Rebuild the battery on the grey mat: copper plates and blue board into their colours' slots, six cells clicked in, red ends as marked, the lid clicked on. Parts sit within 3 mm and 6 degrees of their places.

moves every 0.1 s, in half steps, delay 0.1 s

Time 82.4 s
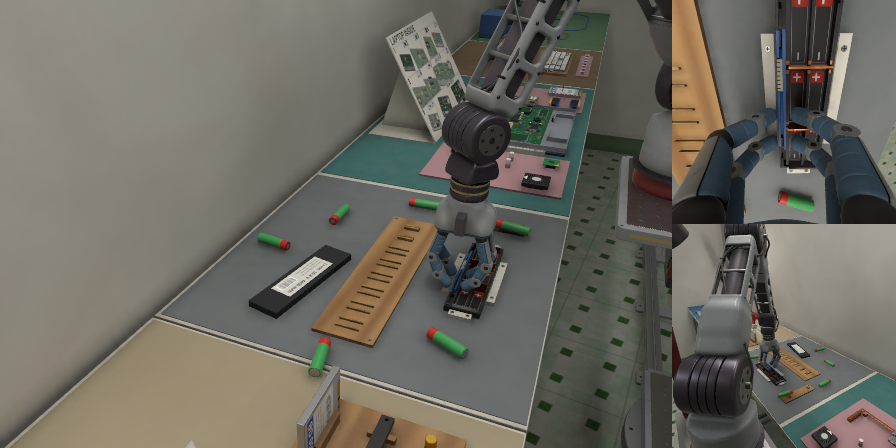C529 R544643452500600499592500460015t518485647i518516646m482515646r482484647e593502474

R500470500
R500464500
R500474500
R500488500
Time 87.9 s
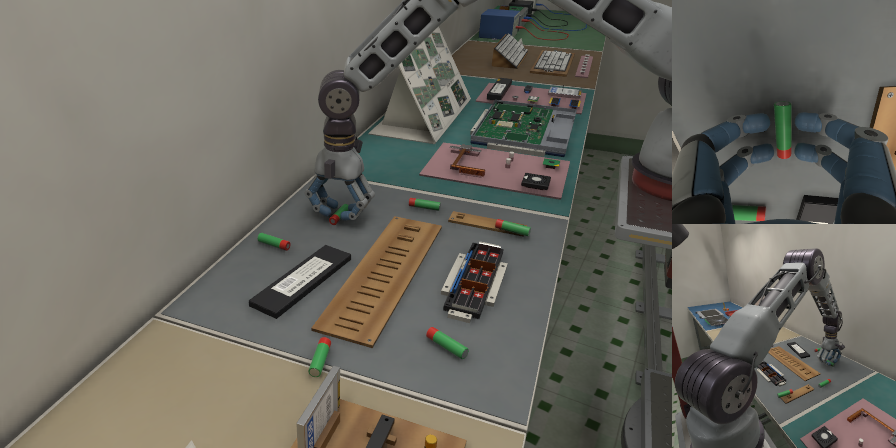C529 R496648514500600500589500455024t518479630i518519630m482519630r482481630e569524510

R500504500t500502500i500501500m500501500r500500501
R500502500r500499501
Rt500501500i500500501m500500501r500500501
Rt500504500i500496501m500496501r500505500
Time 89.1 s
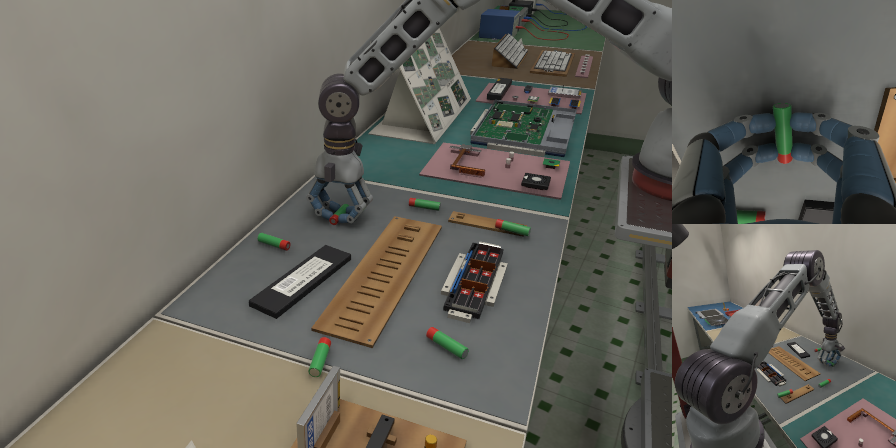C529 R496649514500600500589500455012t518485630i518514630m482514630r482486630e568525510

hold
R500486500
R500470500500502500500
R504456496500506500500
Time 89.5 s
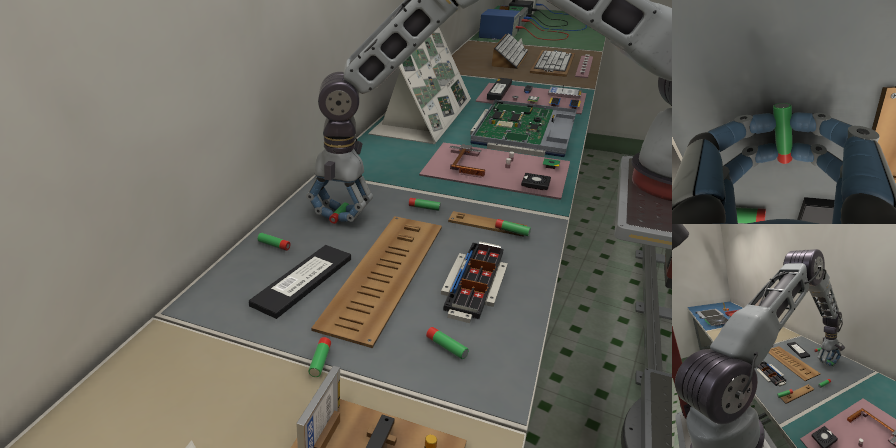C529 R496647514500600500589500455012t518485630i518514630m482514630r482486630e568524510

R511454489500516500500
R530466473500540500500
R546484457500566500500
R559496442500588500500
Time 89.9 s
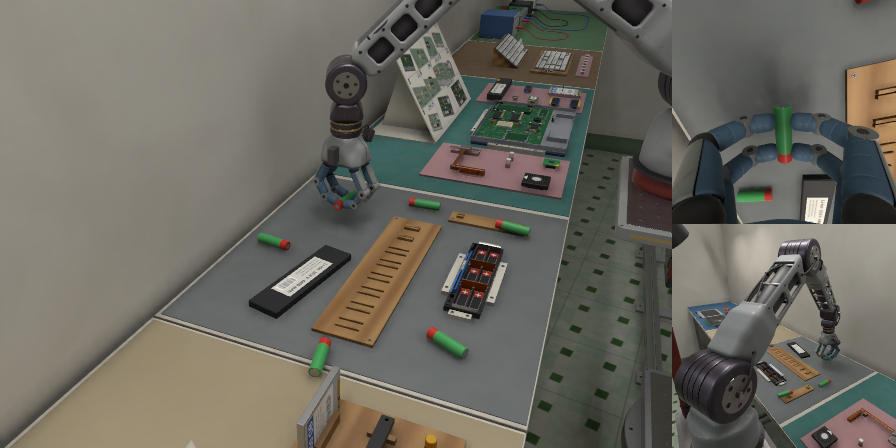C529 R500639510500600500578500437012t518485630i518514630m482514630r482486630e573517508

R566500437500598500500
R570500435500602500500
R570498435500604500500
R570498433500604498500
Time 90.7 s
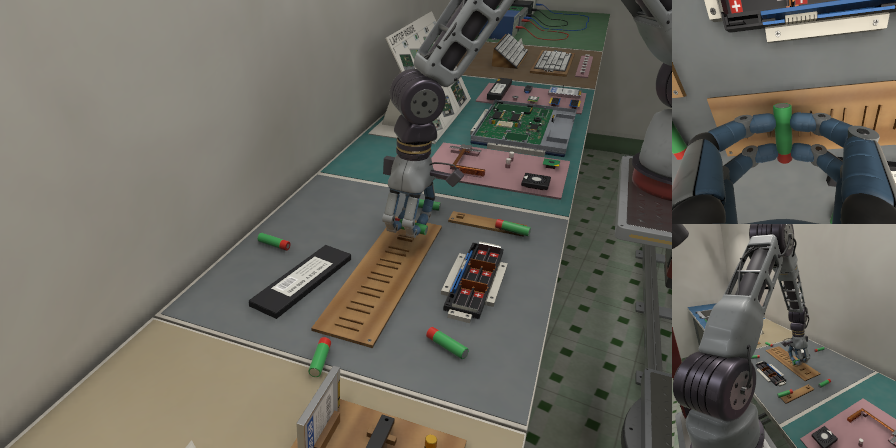C529 R529639482500600501443501418012t518485630i518514630m482514630r482486630e586503493

R570498433500604500500
R568498433498604500500
R568500435498604500500
R566500437500602498500
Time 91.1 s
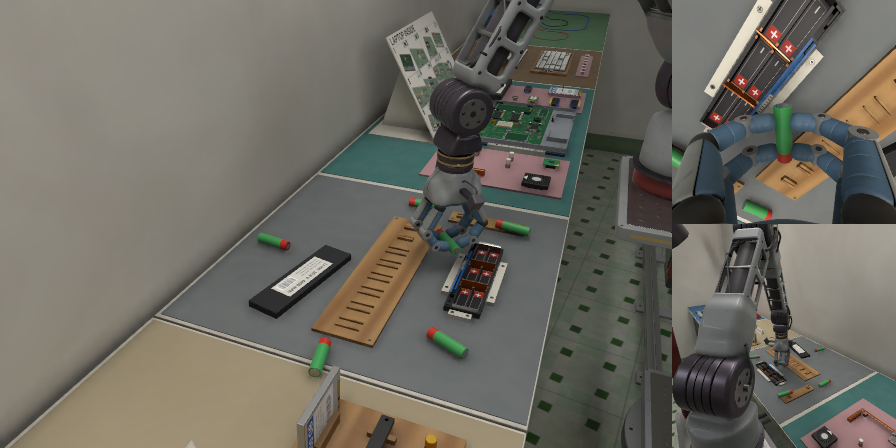C529 R544639468500600500402500480012t518485630i518514630m482514630r482486630e593498485

R563500442500594498500
R548504455500572500500
R531506471498546500500
R515510486498524500500
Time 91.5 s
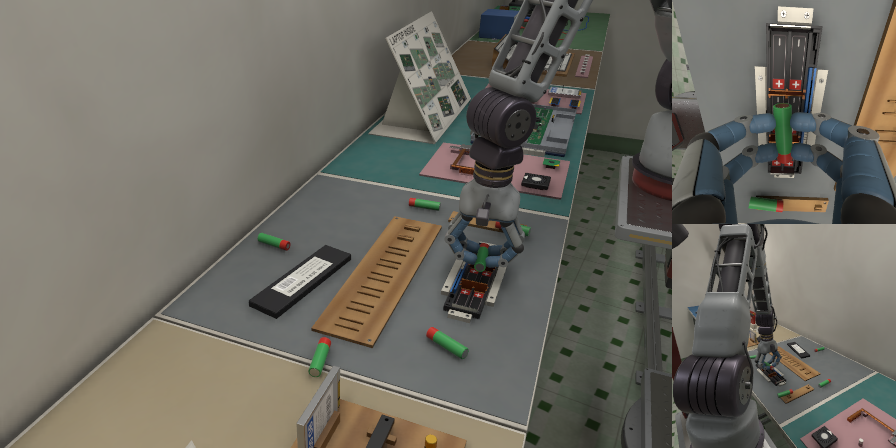C529 R555639457500600500408500539012t518485630i518514630m482514630r482486630e599495478

R504512496
R500510500
hold
R500502500
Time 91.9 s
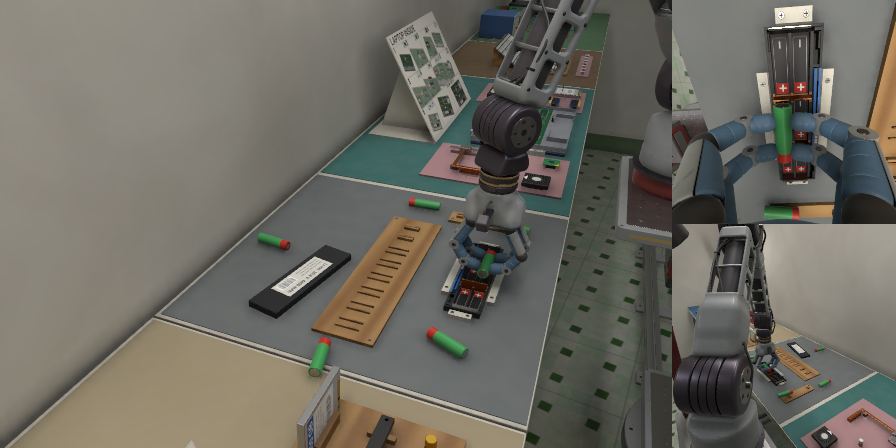C529 R557642455500600499411500545012t518485630i518514630m482514630r482486630e599496476

hold
hold
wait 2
R500502504504498498500
R499506506510496495500
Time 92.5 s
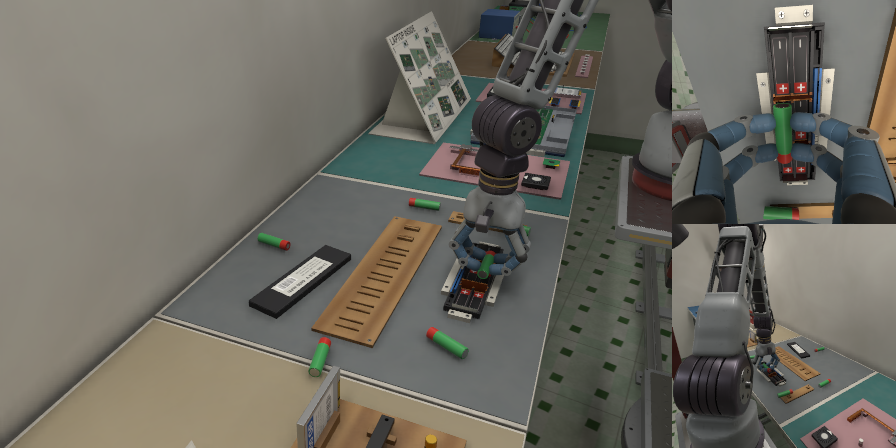C529 R557642455500600499411500545012t518485630i518514630m482514630r482486630e599496476

R498510504512498495500
R500510500510500497500
R498506496506500497500
R497502492502500500500
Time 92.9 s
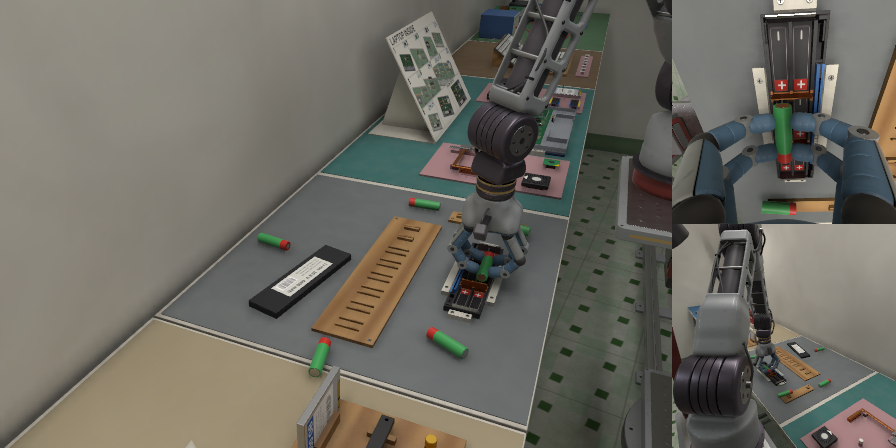C529 R557644456503600506410500544012t518485630i518514630m482514630r482486630e597499474

R499504494494500503500
R502506500490500505500t500507495m500489495r500513493
R500508504488500505500
R500510504488500505500
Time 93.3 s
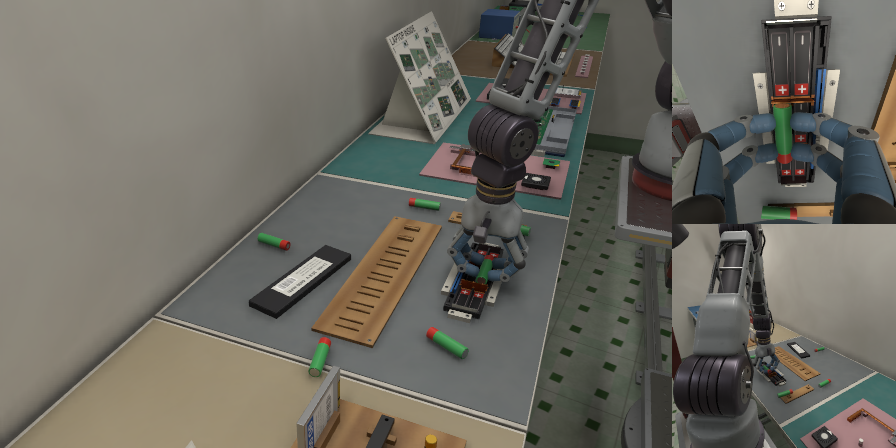C529 R556645456502600504410500544012t518485630i518514630m482514630r482486630e596499474

R500510504
R500510500
hold
hold
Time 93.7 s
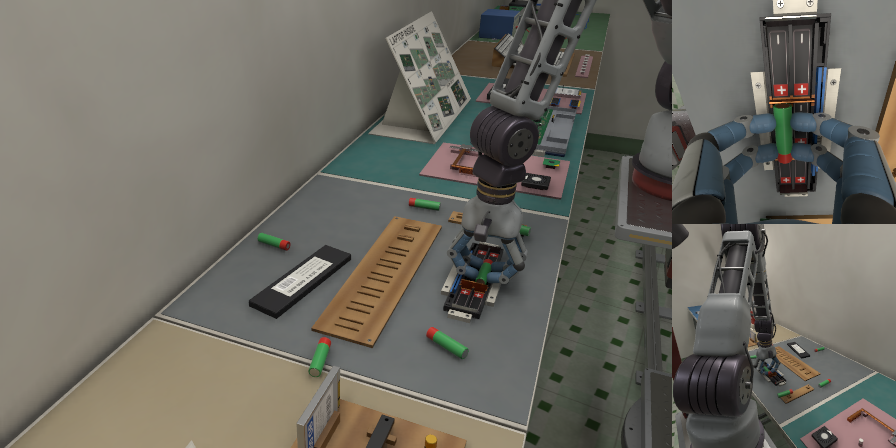C529 R556647456500600499410500544012t518486629i518514630m482514630r482486630e595499475

hold
Rt500505497i500492496m500492496r500509495
Rt500502499i500497499m500497499r500503499
Rt500499500i500501500m500501500r500499500
hold
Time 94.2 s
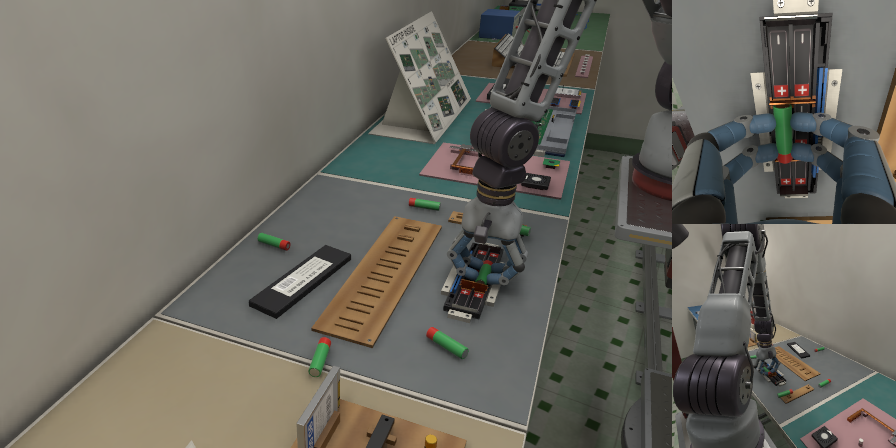C529 R556647456500600499410500544012t518485629i518514630m482514630r482486630e595499475

Rt500499500i500501500m500501500r500499500
Rt500499500i500501500m500501500r500499500
Ri500502500m500502500r500498500
Rt500499500
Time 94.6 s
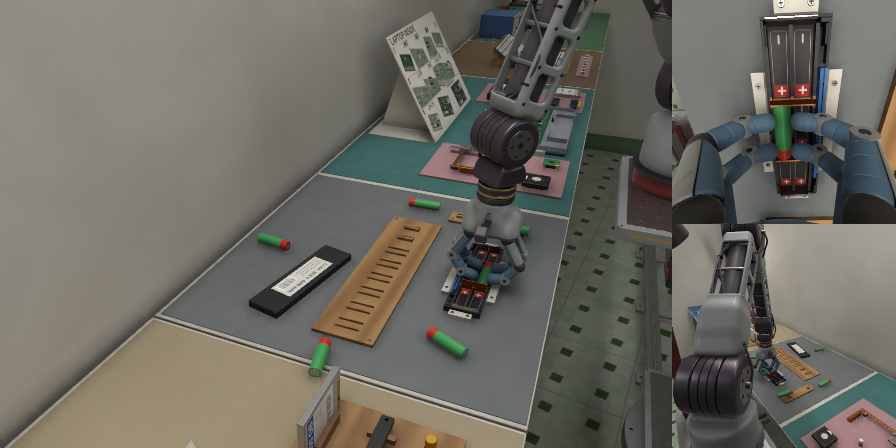C529 R556647456500600499410500544015t518484629i518515630m482515630r482485630e595499475

Rr500499500
hold
R500498500
R500490500
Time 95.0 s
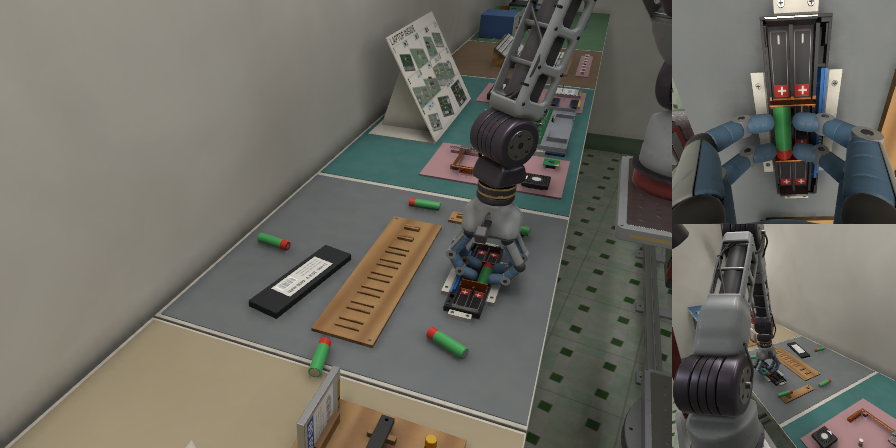C529 R556647456500600499410500544017t518483629i518517630m482517630r482483630e595499475

R500486500t500501501i500499500m500499500r500501500
R500488500t500505501i500495500m500495500r500505500
R500494500
Ri500495500m500495500r500505500
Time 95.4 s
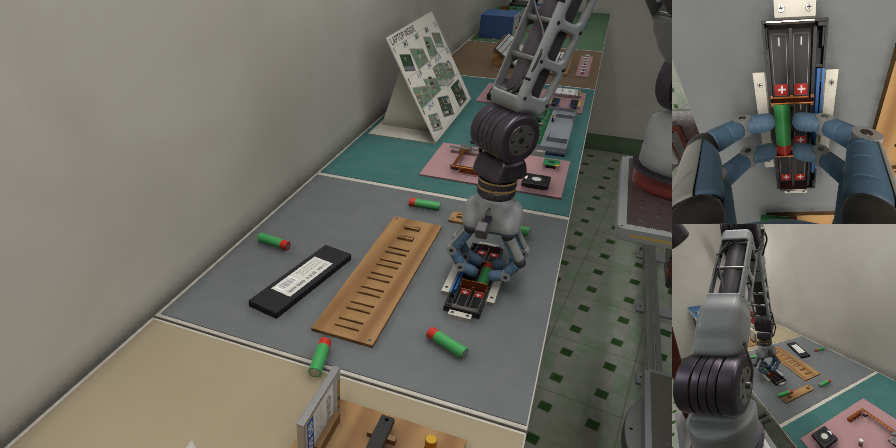C529 R556645456500600499410500544015t518485630i518515630m482516630r482485630e597498475

Rt500503500i500495500m500495500r500505500
Rt500503500i500495500m500495500r500505500
Rt500503500i500495500m500495500r500505500
Rt500504500i500495500m500495500r500505500
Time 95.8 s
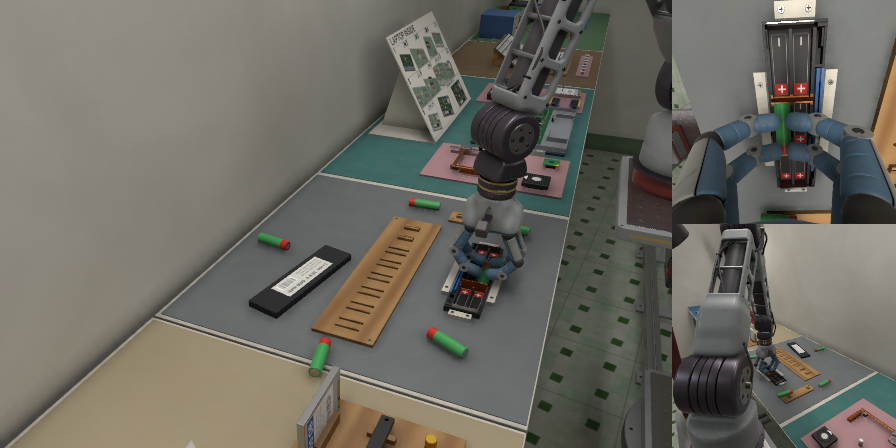C529 R556644456500600499410500544004t518490630i518509631m482510631r482491631e597498476

R500502500t500504500m500496500
R500506500t500504500
R500512500t500501499i500497498m500496498r500504498
R500516500t500502498i500495497m500495497r500505497
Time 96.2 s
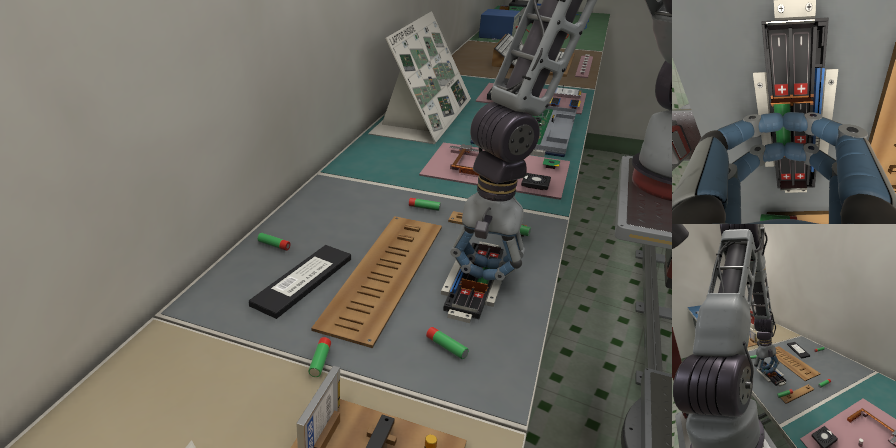C529 R556645456500600499410500544000t518493631i518506631m482507631r482494631e596498475

R500522500t500505496i500490494m500490494r500510494
R500528500t500513492i500480486m500480487r500520487
R502534500t500519486i500471476m500471477r500529477
Ri500471476m500471477r500529477
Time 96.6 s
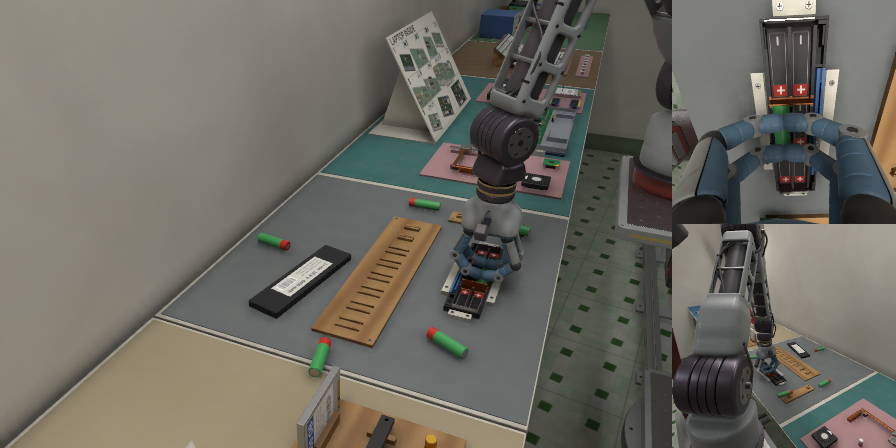C529 R556646456500600499410500544000t518494628i518506629m482505628r482494628e596499475

R502532500m500472478r500529478
Ri500471478r500529479
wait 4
R502516500
R500498500t500517488i500472478m500472479r500528479
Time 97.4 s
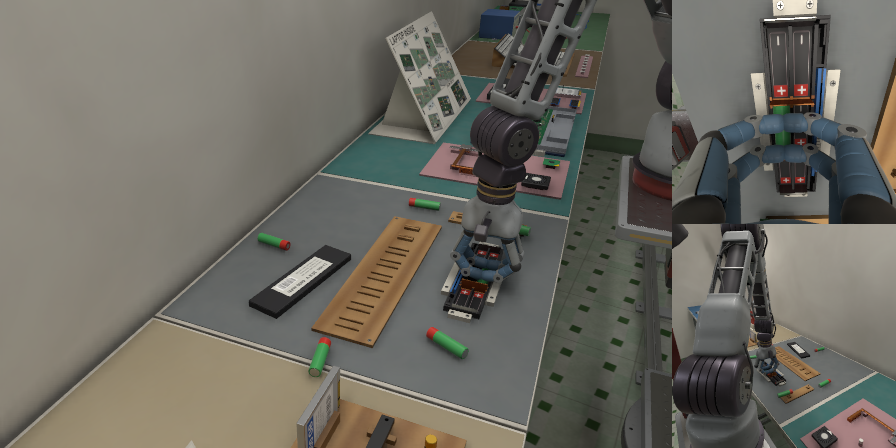C529 R556646456499600499410500544000t518495628i518505628m482505628r482494628e595499475

R497474494500496500500t500509493i500482486m500482487r500519487
R492454483500486500500t500494500i500503497m500502497r500498497
R476458456500464500500t500482503i500519501m500518501r500482501
R459480430500444500500t500481504i500521502m500519502r500480502
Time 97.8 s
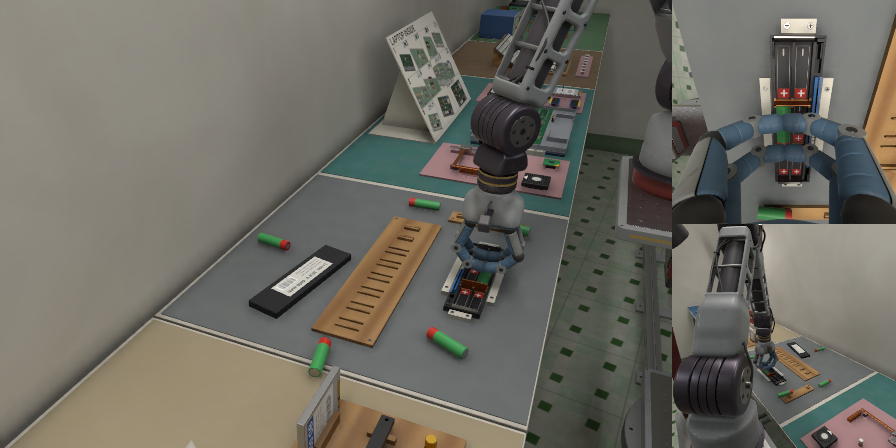C529 R555640453500600499407500536000t518492628i518505628m482507628r482494628e599496476

R447494409502426500500
R442498397502416502500
R437502392500412500500m500503500
R439500393500414500500t500500499
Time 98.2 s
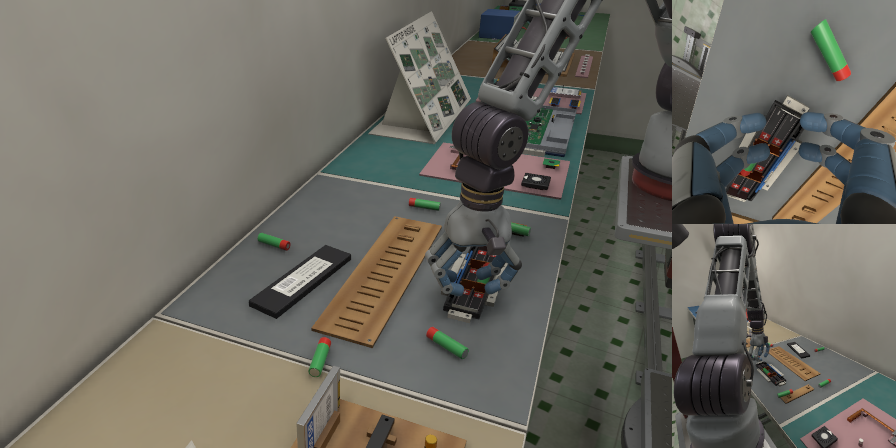C529 R544638433500600500402500481034t518475632i518524631m482524631r482476631e597502467

R449502411500428500500
R463500431500444500500
R478500462500468500500
R490500485498488500500
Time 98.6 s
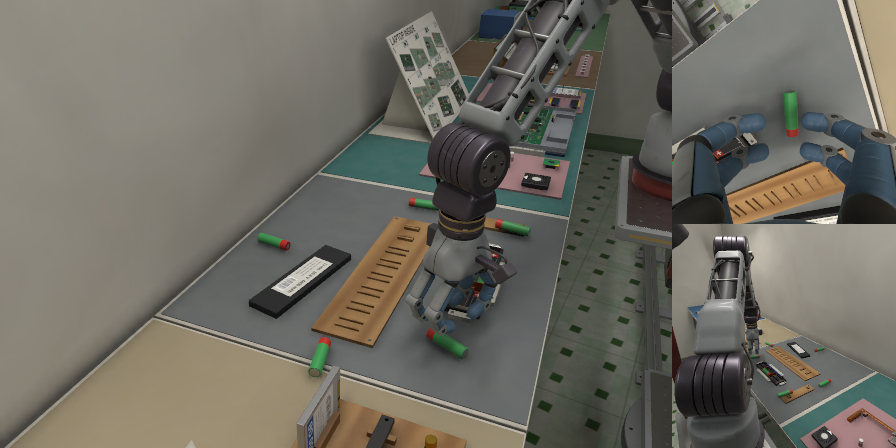C529 R534638416501600501422501437034t518475631i518525631m482525631r482475631e592512457

R496500496498496502500
hold
hold
hold
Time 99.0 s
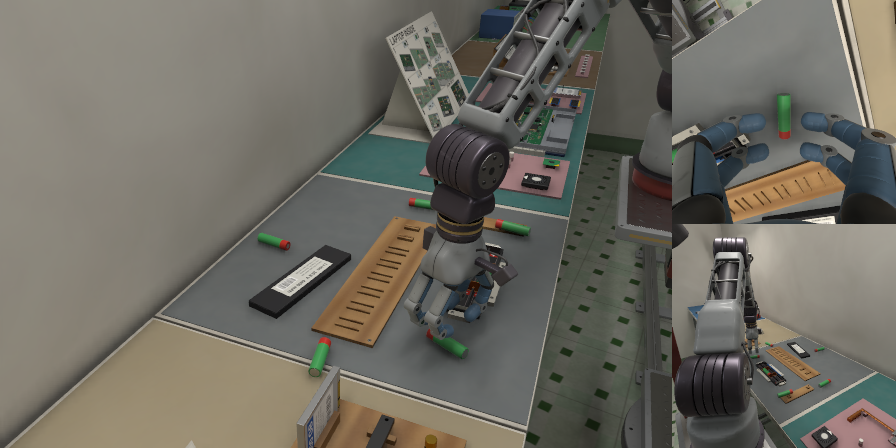C529 R533638415500600500424500435034t518475631i518525631m482525631r482475631e592514456

hold
R502508498500500498500t500504500i500496500m500496500r500503500
R502516496t500506500i500495500m500495500r500505500
R502526498t500503500i500498500m500498500r500502500
R500532500t500502499i500497499m500497499r500503499
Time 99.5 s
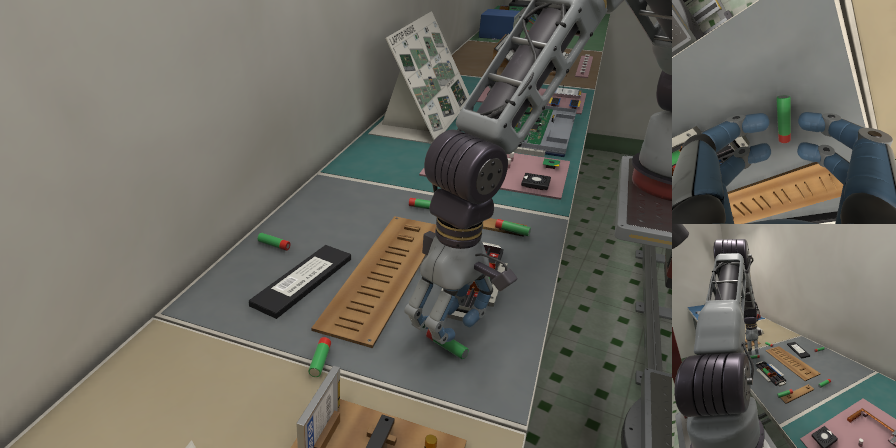C529 R533640414500600500424501435026t518479631i518522631m482521631r482478631e591515456

R500536500t500499500i500499500m500499500r500501500
R500534500t500498500
R500524500t500502499i500494498m500494498r500506498
R500512500t500501500i500499500m500499500r500501500
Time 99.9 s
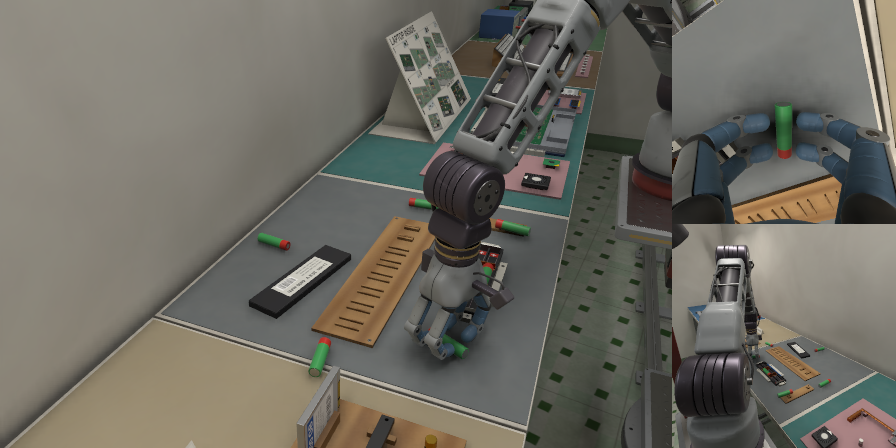C529 R533648414501600500424501435026t518478631i518520630m482520630r482480630e589519454

Rt500503499i500497499m500497499r500503499
Rt500500501i500502501m500502501r500498501
Rt500501500i500499501m500499501r500501501
Rt500504500i500496501m500496501r500504501
Rt500505500
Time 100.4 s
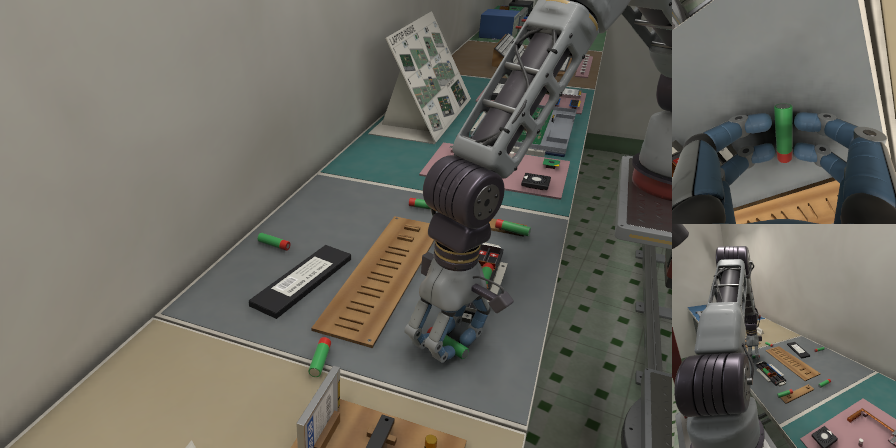C529 R533648414500600500424501435021t518481631i518518630m482518630r482482630e588520454

Rt500505500i500495500m500495500r500505500
Rt500504500i500495500m500499500r500501500
Rt500500499i500497498m500497498r500503498
Rt500503497i500493495m500492495r500508495
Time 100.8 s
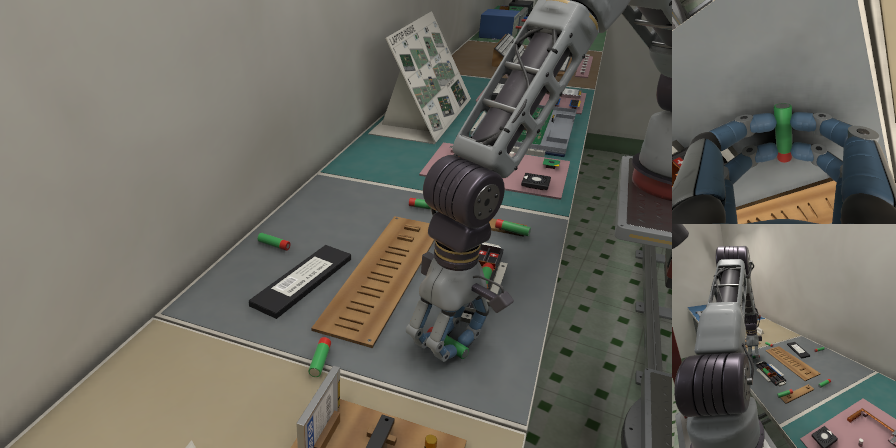C529 R533648414500600500424500435013t518485631i518514631m482515631r482485631e588519454

Rt500506496i500489493m500488493r500512493
Ri500489493m500488493r500513493
Rt500507496i500489494
Rm500488494
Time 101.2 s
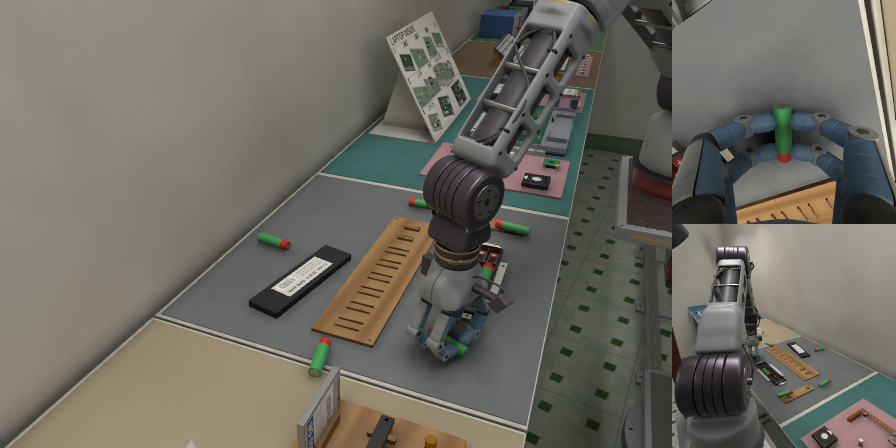C529 R533648414500600500424501435012t518485630i518513630m482514630r482485630e588520454

hold
hold
R500486500
R500472500
R503458508500506500500
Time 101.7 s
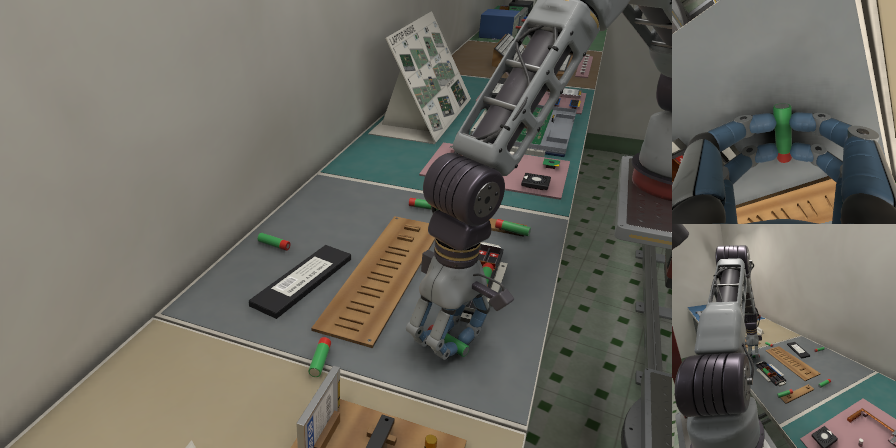C529 R533647414500600500424500435012t518485630i518514630m482514630r482485630e588519454

R508456521500516500500
R521468552500540500500
R534486581500562500500
R542496602500576500500
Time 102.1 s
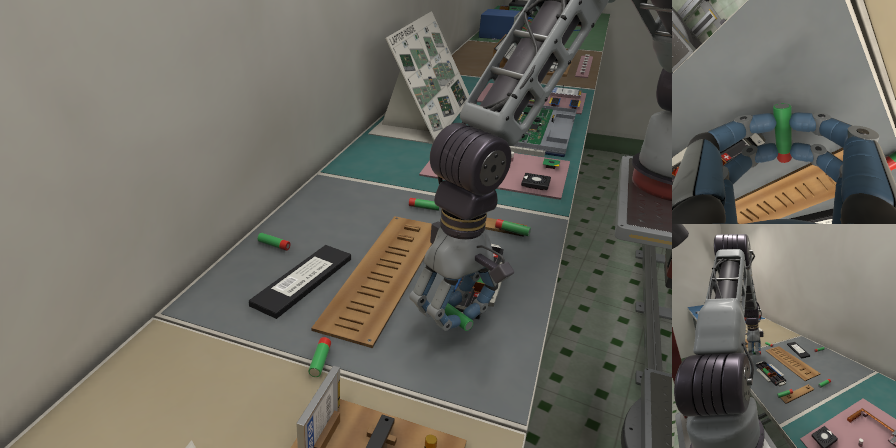C529 R536639422500600500412500452012t518485630i518514630m482514630r482485630e592511458

R547500612500584500500
R549500614500588500500
R547500610500586500500
R539502591502570498500
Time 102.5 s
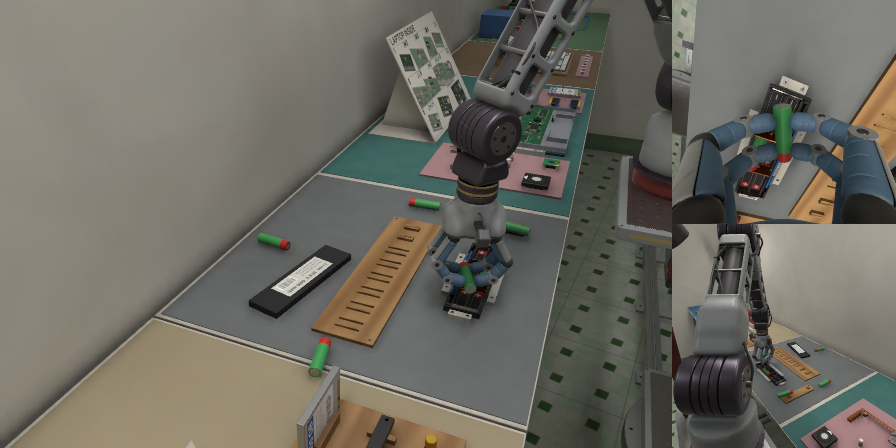C529 R546639445500600499401500512012t518485630i518514630m482514630r482485630e596501470

R529504568502550498500
R514508537502528500500
R505512514
R500512500500502500500
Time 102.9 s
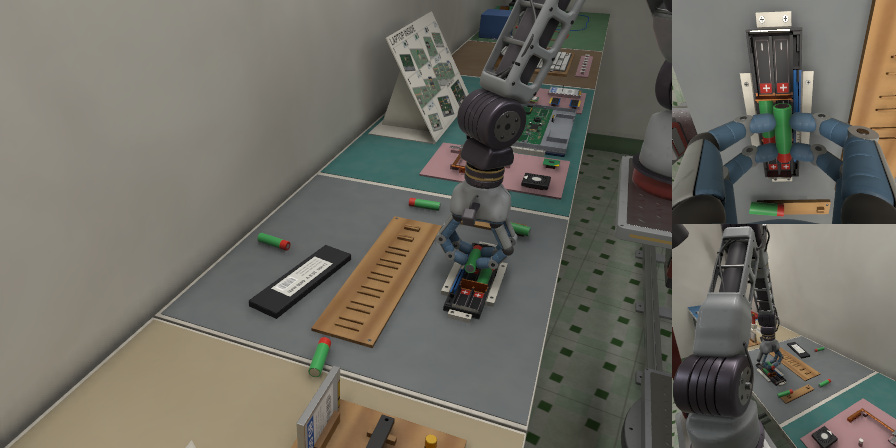C529 R551640458500600500410500543012t518485630i518514630m482514630r482485630e597497478

R500508500
R500504500
hold
hold
hold
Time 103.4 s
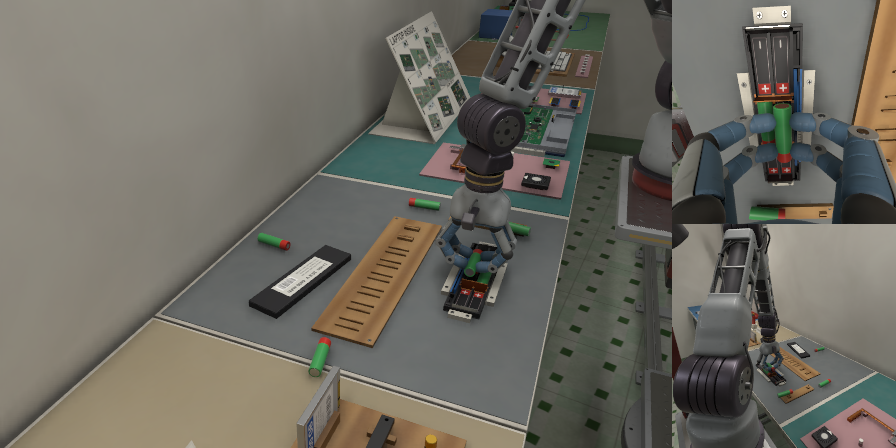C529 R552642458500600500410500543012t518485630i518514630m482514630r482485630e596498478

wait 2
R498502500
R498508500502498500500
R500514500
R500516500500500500500
R500514500
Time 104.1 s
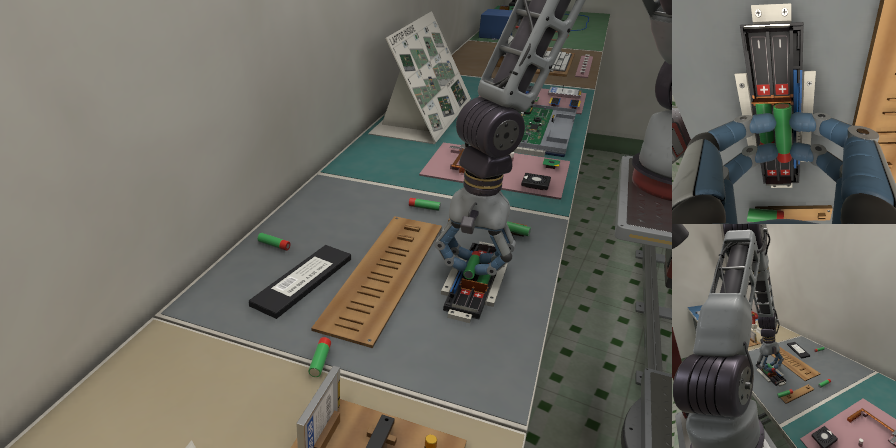C529 R551643458500600500410500543012t518485630i518514630m482514630r482485630e595499477

hold
hold
hold
Rt500504498i500494497m500494497r500507497
Rt500500501i500499500m500499500r500501500
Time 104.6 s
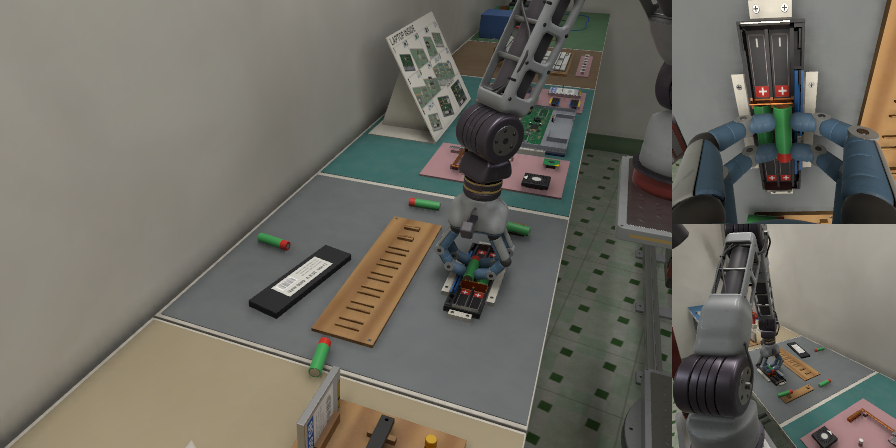C529 R551645458500600500410500543012t518485630i518514630m482514630r482485630e594500476

Rt500499500i500501500m500501500r500499500
hold
Rt500498500i500503500m500503500r500498500
Rt500498500i500503500m500503500r500498500
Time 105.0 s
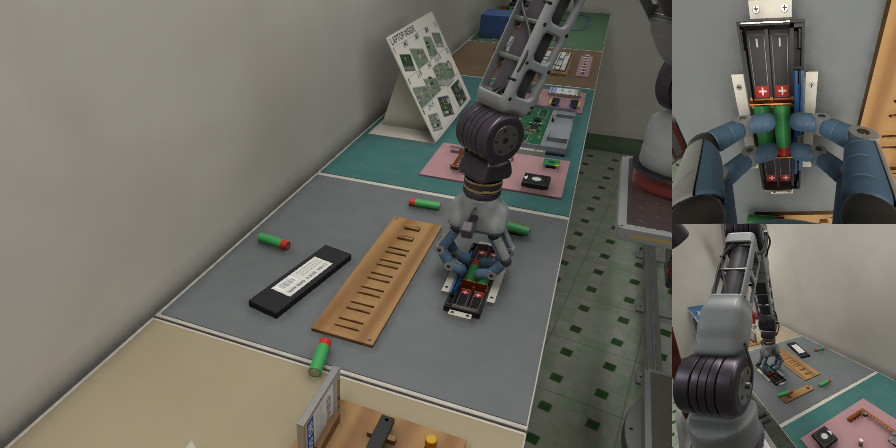C529 R551645458500600500410500543014t518484630i518514630m482514630r482485631e594500476

Ri500503500r500498500
hold
hold
hold
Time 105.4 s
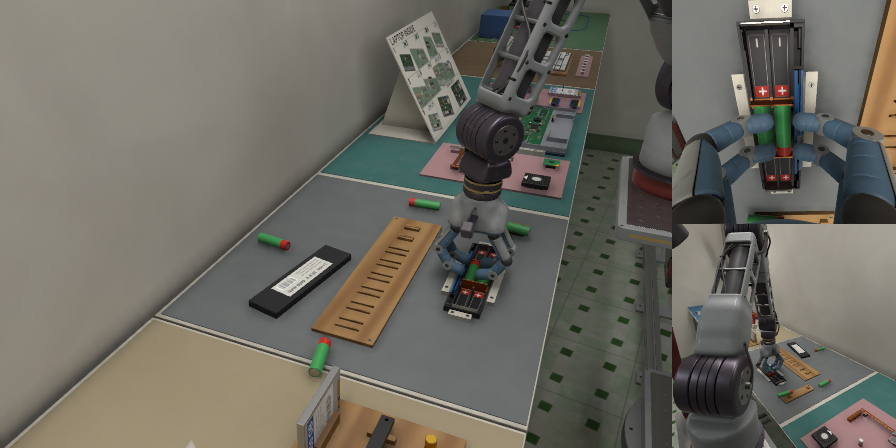C529 R551645458500600500410500543019t518483630i518517630m482517630r482483631e594500476

R500498500
R500496500
R500496500t500504500i500497500m500497500r500504500
R500496500t500506500i500495500m500495500r500505500
Rr500505500
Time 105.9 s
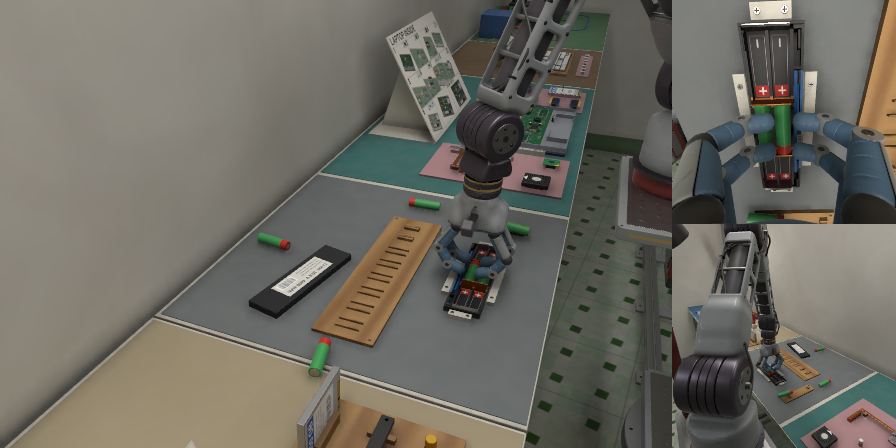C529 R551645458500600500410500543016t518485630i518516630m482516630r482484631e594500477

Rt500504500i500495500m500495500r500505500
Rt500503500i500495500m500495500r500505500
Rt500503500i500495500m500495500r500505500
Rt500503500i500495500m500495500r500505500
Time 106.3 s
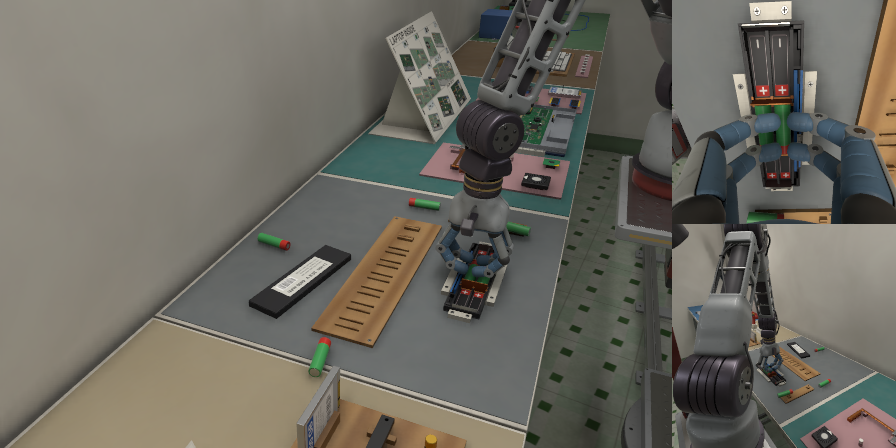C529 R551644458500600500410500543004t518490630i518510630m482510631r482490631e595499477

R500502500t500504500i500495500m500495500r500505500
R500504500t500504500i500496500
R500508500t500500499i500499499m500499499r500502499
R500514500t500502498i500496497m500495497r500505497
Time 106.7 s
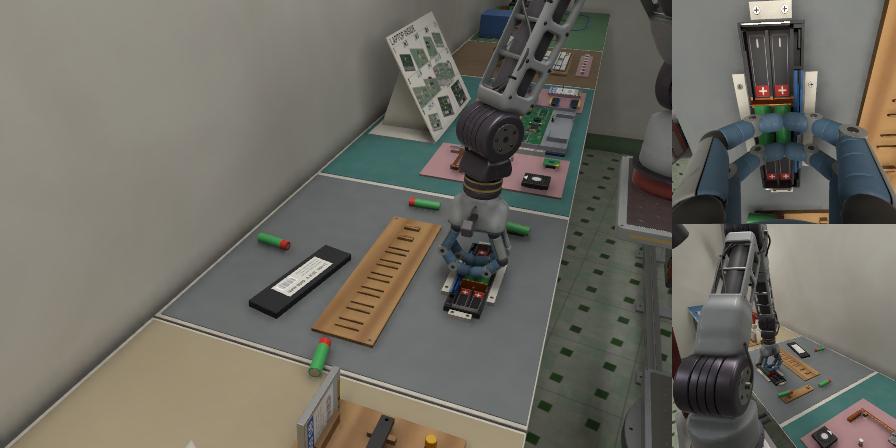C529 R551645458500600500410500543000t518493631i518507631m482507631r482494632e594500477

R500518500
R500524500t500509495i500485491m500485491r500515491
R502530500t500516490i500476482m500475482r500525482
R502532500t500519486i500471476m500471476r500529476
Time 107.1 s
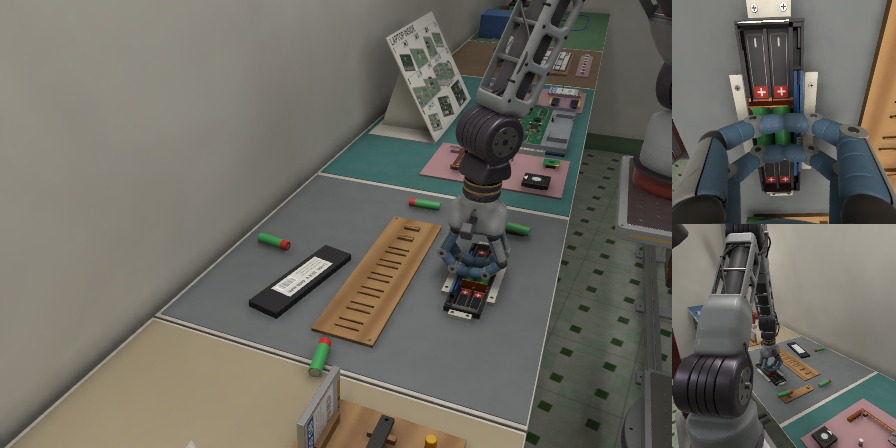C529 R551646458500600500410500543000t518494628i518506628m482505628r482495628e593501476

Rt500518488i500472478m500472478r500529478
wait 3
R502516500t500514491i500475482m500475482r500525482
R500500504500498500500t500502498i500491493m500491493r500509494
R498484522500484500500t500487502i500512501m500512501r500488501
R493474547500468500500t500480503i500520502m500520502r500480502
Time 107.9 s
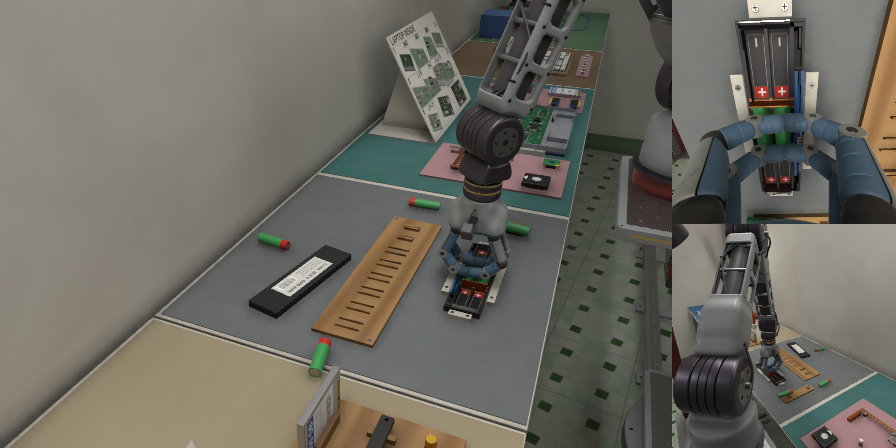C529 R551646458500600500409500542000t518495628i518505628m482505629r482495628e594500476

R487478578500446500500r500481503
R482492604500428500500
R479498619502416498500
R480500623502412500500
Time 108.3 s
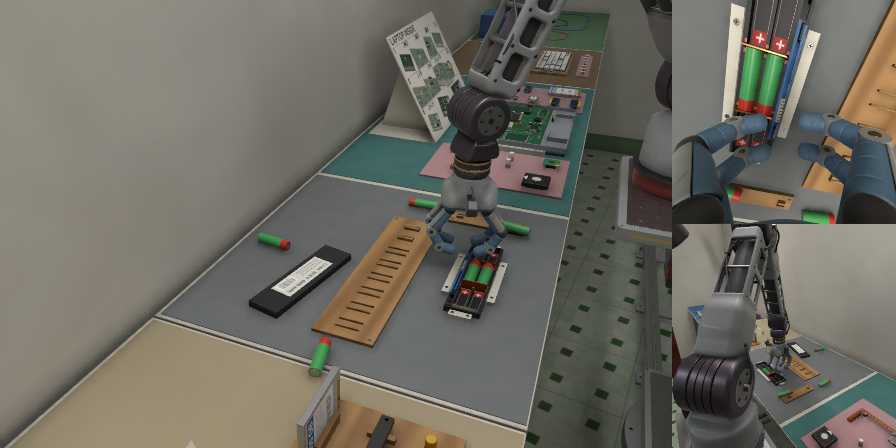C529 R549642473500600500400500506032t518476631i518523630m482524630r482477630e594497486

R480500625500412500500
R480500625500412500500
R480500623502412500500
R479500619502414500500
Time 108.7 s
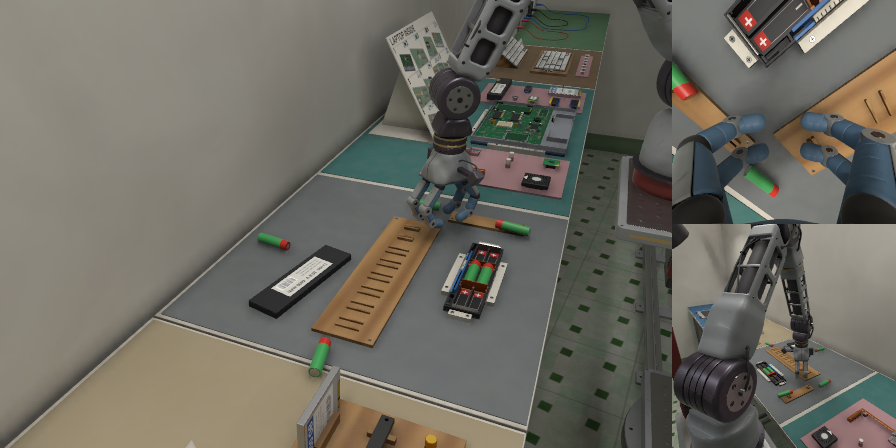C529 R545642500500600500416500445034t518475631i518525630m482525630r482475630e591497502

R482500602502426500500
R486500582502440500500
R493500547502464500500
R496500520500484500500
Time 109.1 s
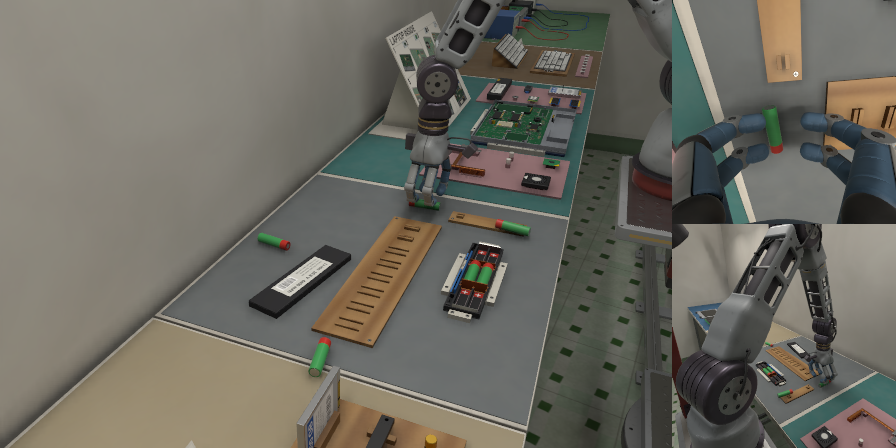C529 R541642522500600500457500410034t518475631i518525630m482525630r482475630e590498515

hold
hold
hold
hold
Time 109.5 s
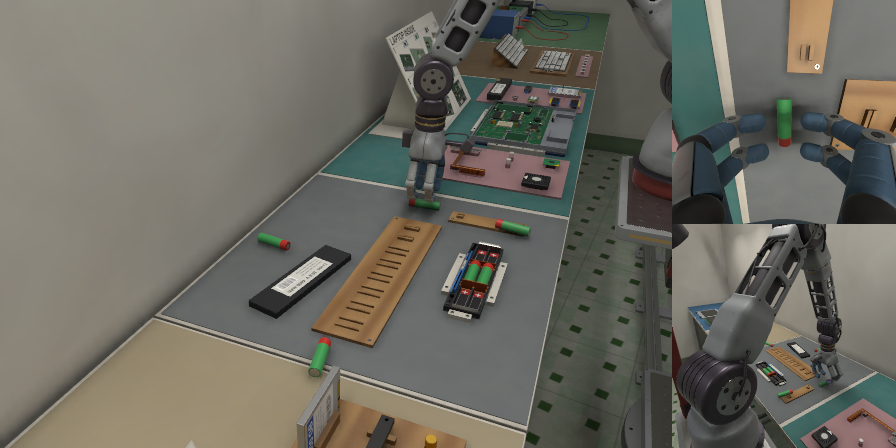C529 R540642525500600500464500407034t518475631i518525630m482525630r482475630e590499517

hold
R500508498t500505500i500497500m500497500r500503500
R502516498t500506500i500495500m500495500r500505500
R500524498
R500530500t500500499i500498499m500498499r500502499
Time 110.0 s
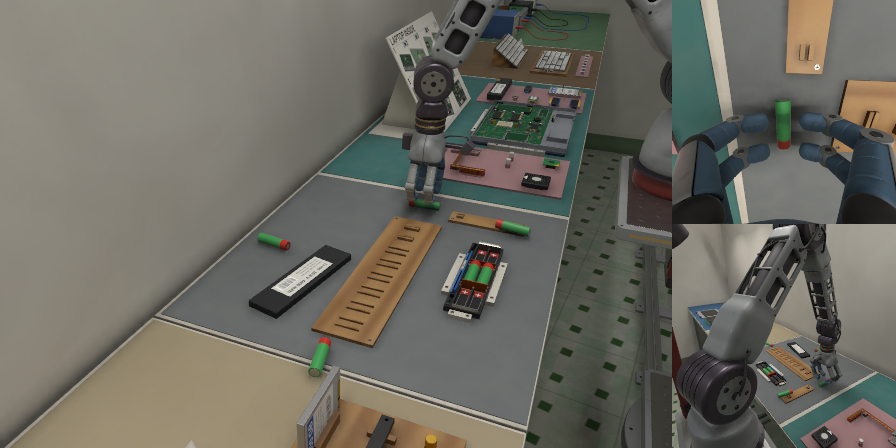C529 R541644525500600500464500407028t518479631i518522630m482523630r482477630e589500517

R500526500t500502498i500495498m500495498r500505498
R500514500t501500500i500499500m500499500r500501500
R500506500t500500499i500497500m500497500r500503500
Rt500504499i500493498m500493498r500507498
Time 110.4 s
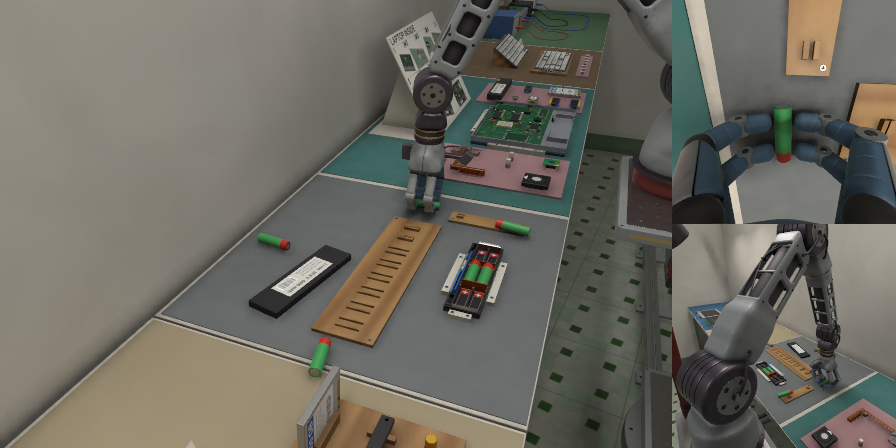C529 R541648525500600500464500407021t518481630i518518629m482519629r482482629e586503517

Rt500500501i500501501m500501501r500499501
Rt500500501i500501501m500500501r500499501
Rt500502502i500499502r500498502
Rt500505501i500496501m500501501r500499501
